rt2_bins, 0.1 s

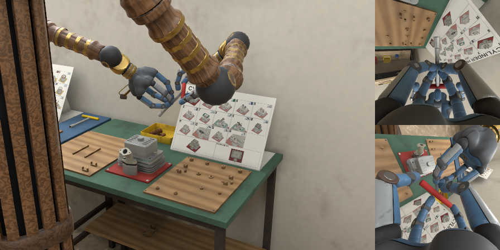R 614 145 314, -37 62 -69, 67 69 26, 119, tips 0 -69 178, 24 0 177, 0 69 178, -22 0 177. L 579 194 268, 65 -39 -65, 23 92 -32, 5, tips 0 12 176, 13 -3 176, 2 -13 176, -12 3 176. Base. Camera -441 -1088 807, 61 70 -36, 75 -66 0

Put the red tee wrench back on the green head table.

0 128 128 128 128 128 128 61 128 123 128 137 128 128 128 132 128 120 128 128 128 128 128 128 128 128 255 128 128 128 128 128 128 128 128 128 128 128 128 128 128 128
